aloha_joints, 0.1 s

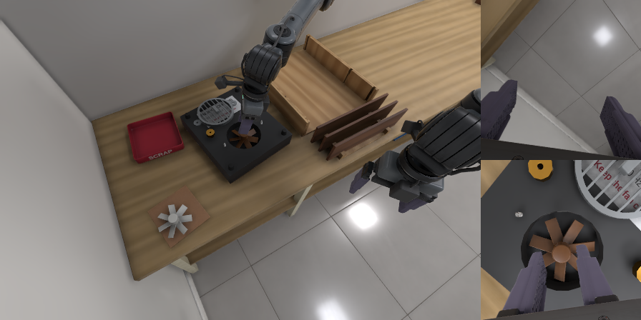R joints -16 9 7 106 -1 -84 -120, 359 -371 100, 10 -18 -98, -89 -46 0, 36. L joints 14 -8 -28 83 -2 -99 31, 463 6 162, 0 0 -100, 0 100 0, 94. Torso joints 639. Base. Camera 764 -181 628, -46 -23 -85, -43 90 -1
[0.247, -0.141, -0.487, 1.444, -0.036, -1.728, 0.542, 1.00, -0.276, 0.155, 0.118, 1.842, -0.016, -1.473, -2.090, 0.38, 0.639, 0.000, 0.000, 0.000]

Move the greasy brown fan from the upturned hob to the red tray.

[0.247, -0.141, -0.487, 1.444, -0.036, -1.728, 0.542, 1.00, -0.271, 0.160, 0.106, 1.791, -0.014, -1.428, -2.079, 0.38, 0.639, 0.000, 0.000, 0.000]
